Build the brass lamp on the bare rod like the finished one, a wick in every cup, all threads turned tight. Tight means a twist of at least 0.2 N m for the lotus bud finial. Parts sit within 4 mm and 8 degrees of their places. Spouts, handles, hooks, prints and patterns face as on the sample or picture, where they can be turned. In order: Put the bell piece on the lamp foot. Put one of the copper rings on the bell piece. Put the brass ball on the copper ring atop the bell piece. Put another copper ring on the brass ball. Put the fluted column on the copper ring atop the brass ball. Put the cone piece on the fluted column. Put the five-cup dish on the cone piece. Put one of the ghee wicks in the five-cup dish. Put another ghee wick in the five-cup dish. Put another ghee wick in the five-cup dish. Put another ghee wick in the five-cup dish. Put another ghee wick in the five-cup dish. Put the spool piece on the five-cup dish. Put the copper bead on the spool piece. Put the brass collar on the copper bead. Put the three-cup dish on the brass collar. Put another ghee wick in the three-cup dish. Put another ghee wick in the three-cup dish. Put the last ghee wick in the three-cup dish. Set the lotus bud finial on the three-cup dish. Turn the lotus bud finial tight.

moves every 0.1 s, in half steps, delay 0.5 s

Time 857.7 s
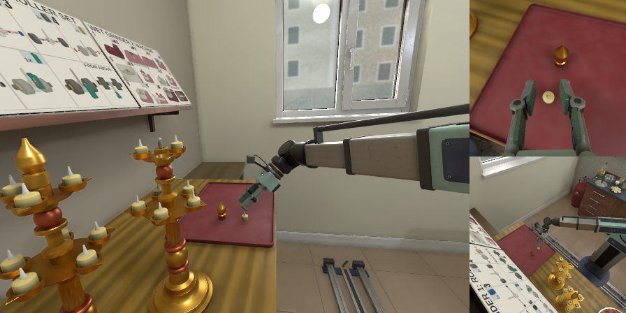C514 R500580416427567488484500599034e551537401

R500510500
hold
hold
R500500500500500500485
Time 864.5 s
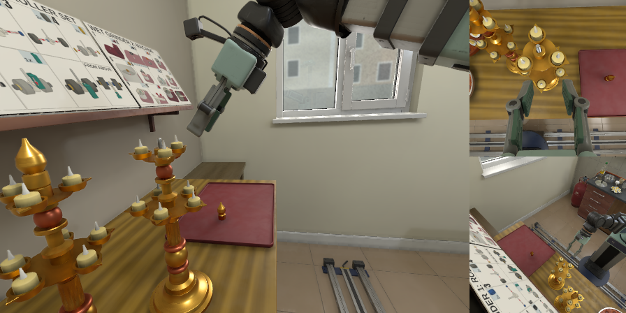C514 R482505349444582508513499599042e531467329

R497588583504468466500
R498588585506468466500
R496588587508468465500
R495590588510468465500
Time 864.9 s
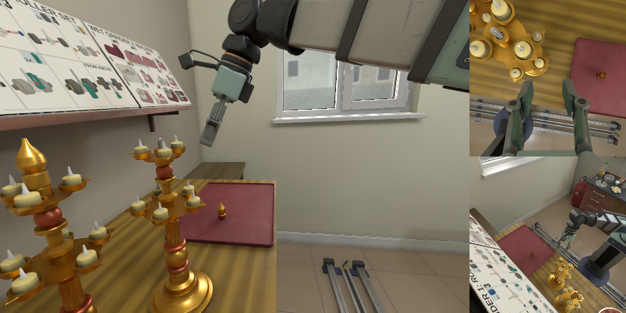C514 R482516365461592498494500600042e521470349

R495590588510468467500
R495590588509466471500
R495594592507466478500
R494596594505464486500
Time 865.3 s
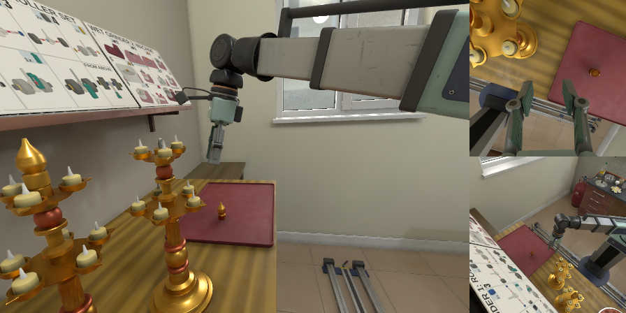C514 R481530379480598496476499597042e510479363

R493598596502464493500
R493596598501466498500
R495594598502470500500
R497580589502476500500
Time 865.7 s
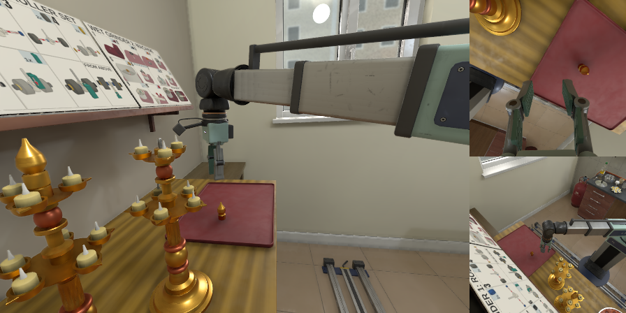C514 R480545393497600499458500591042e499490375

R500566578
R501546555500492500500
R502530534
R502516516
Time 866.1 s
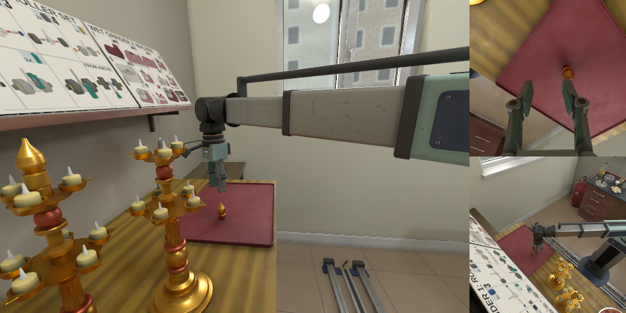C514 R479561409500600499442501581042e495504390

hold
hold
hold
R500512500
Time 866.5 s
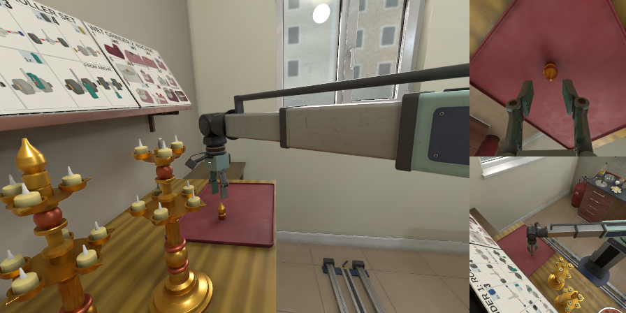C514 R479570419501600500436501577042e494512400

R500526500
R500548500
R500562500
R500570500
R500566500
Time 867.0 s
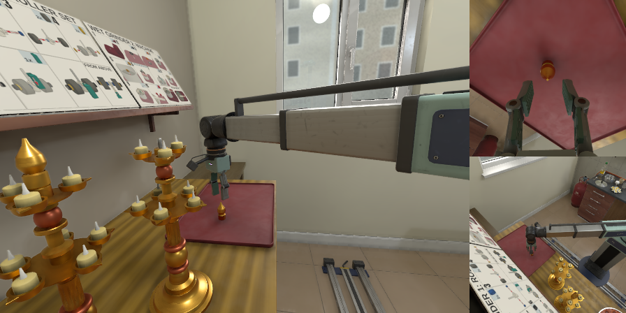C514 R479571420500600500436500577042e495513401

R500550500
R502534500
R500518500
hold
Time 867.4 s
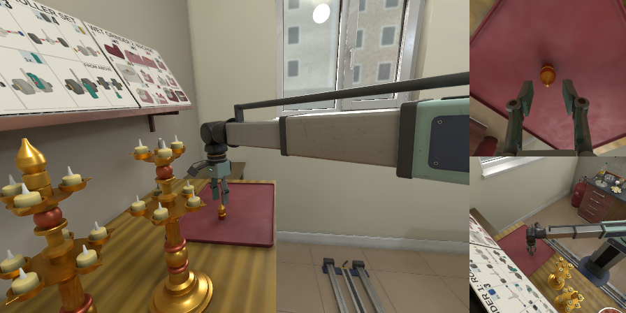C514 R479578420500600500436501577042e495521401

hold
R500500500500500500476
hold
hold
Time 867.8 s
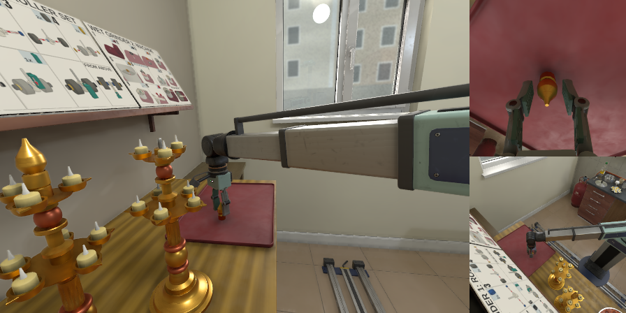C514 R479586420500600500436500577042e495527401

hold
hold
hold
hold
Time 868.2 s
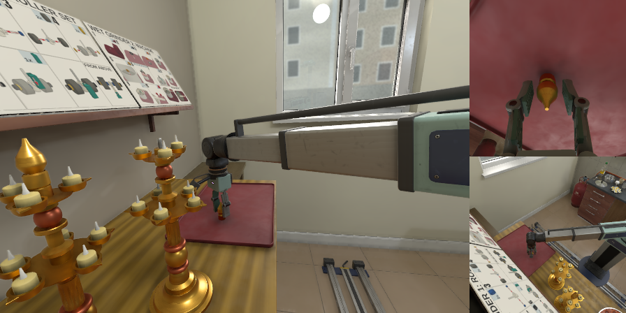C514 R479587420500600500436500577042e495527401

hold
R500492500
R500480498
R499454496500498500500
R498428490500496502500
R494404475500486502500
R489390455500478500500
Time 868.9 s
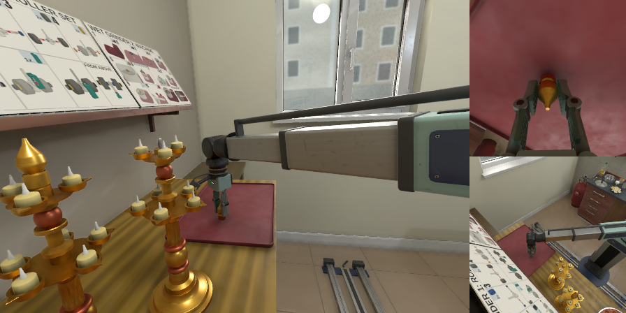C514 R479587420500600500436500577028e495527401

R486382433500466500500
R480380418500458500500
R481382412500454500500
R478384411500454500500
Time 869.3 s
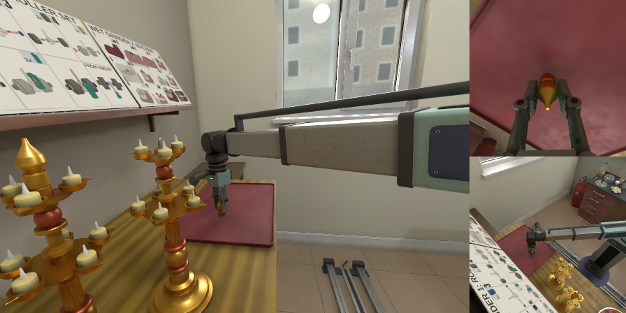C514 R479579419500600500435500576028e495519399

R478384409500454500500
R478384409500454500500
R479382406498452500500
R480382408498452500500
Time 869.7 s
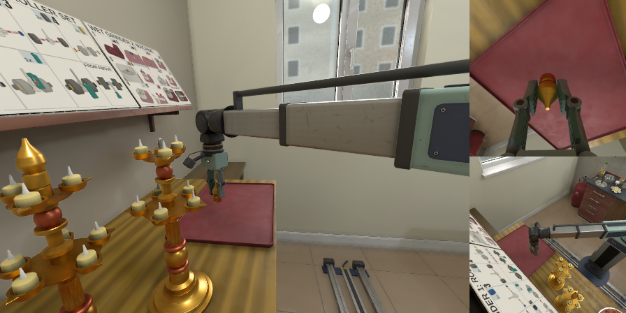C514 R477561409500600500422500563028e493502388

R480382408498452500500
R478384411500454500500
R478384409500454500500
R478384409500454500500
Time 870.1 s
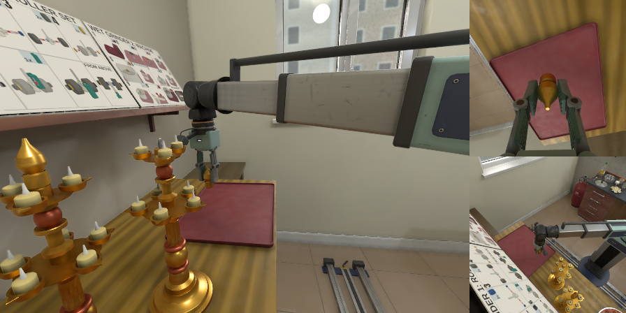C514 R473542394500600501409500540028e491486375

R478384409500454498500
R478384411500454498500
R478388411498454500500
R480394410498456500500
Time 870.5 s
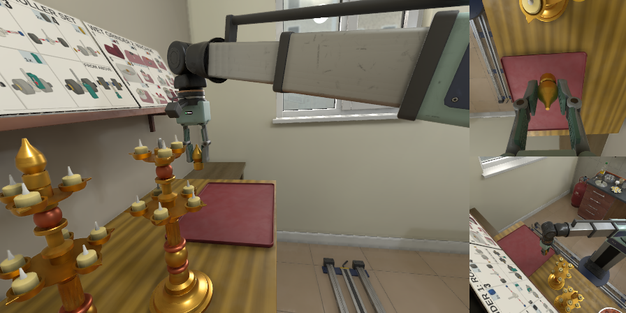C514 R470523379500600500401500515028e488469361

R480422410498462500500
R482456416500472500500
R483500430500482500500
R488528449
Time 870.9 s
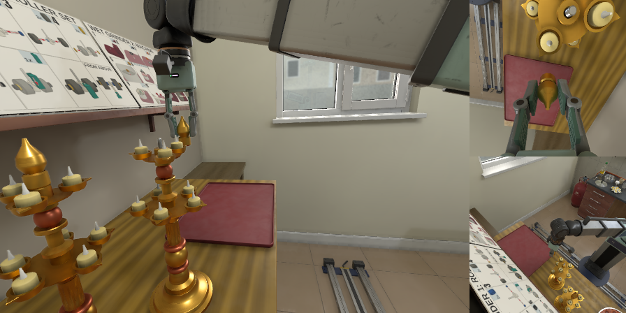C514 R466504365500600501401500489028e485453349

R493538471
R496532484
hold
hold
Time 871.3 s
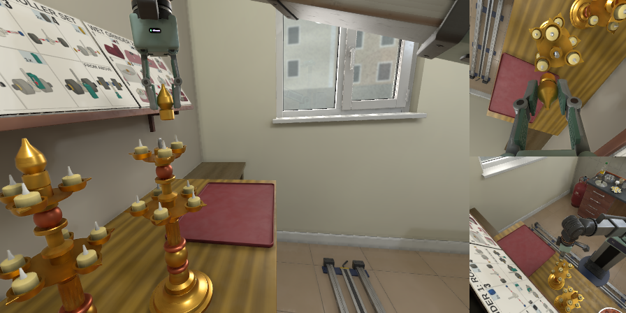C514 R463493350500600500405500469028e482446337

hold
hold
R500500500
R500504500
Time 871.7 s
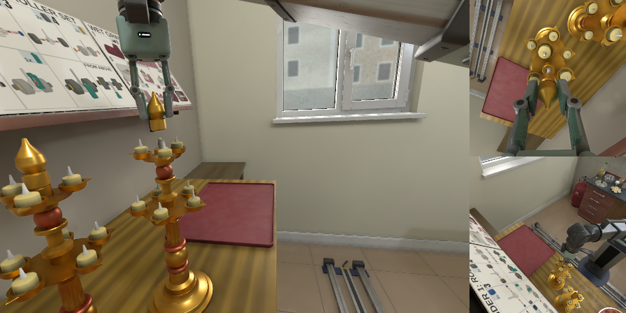C514 R462498345500600500406500466028e482451333

R500508500
R502510500
R502510500
R502510500
R500510500
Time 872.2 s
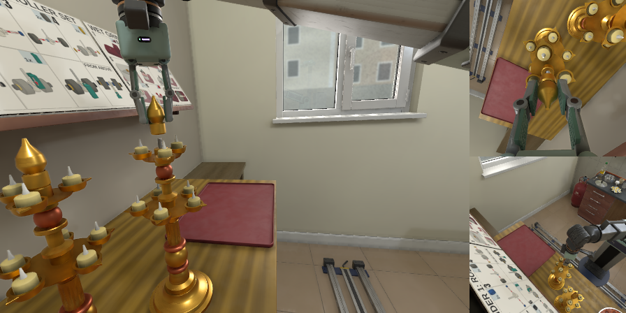C514 R462499345500600500406500467028e482451333

R500512500
R500512500
R500512500
R500512500
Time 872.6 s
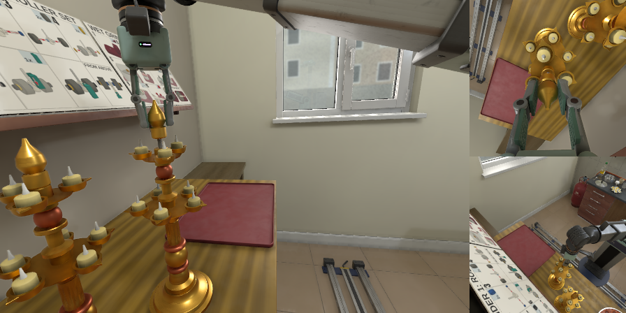C514 R462501345500600500406500467028e482453333

R500512500
R502512500
R500498500
hold
